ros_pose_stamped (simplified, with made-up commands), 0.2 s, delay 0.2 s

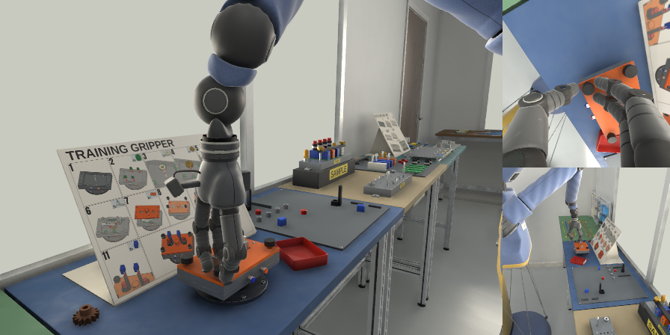R 539 258 81, 3 -1 -100, 89 -46 3, 25, tips 0 -25 177, 15 23 178, -15 23 178. Base. Camera 185 646 342, 59 -79 -19, -80 -60 -1
pose: {position: {x: 0.5388, y: 0.2578, z: 0.0815}, orientation: {x: 0.854, y: 0.519, z: 0.012, w: 0.011}}
gripper: {position: 0.0250}
thumb: {thumb_x: 0.0000, thumb_y: -0.0245, thumb_z: 0.1768}
index: {index_x: 0.0152, index_y: 0.0228, index_z: 0.1777}
middle: {middle_x: -0.0152, middle_y: 0.0231, middle_z: 0.1780}
base: {forward: 0.0000, left: 0.0000, turn_left: 0.000}

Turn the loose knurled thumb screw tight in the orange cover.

pose: {position: {x: 0.5390, y: 0.2562, z: 0.0790}, orientation: {x: 0.685, y: 0.728, z: 0.015, w: 0.010}}
gripper: {position: 0.0156}
thumb: {thumb_x: 0.0000, thumb_y: -0.0195, thumb_z: 0.1768}
index: {index_x: 0.0152, index_y: 0.0193, index_z: 0.1777}
middle: {middle_x: -0.0152, middle_y: 0.0186, middle_z: 0.1780}
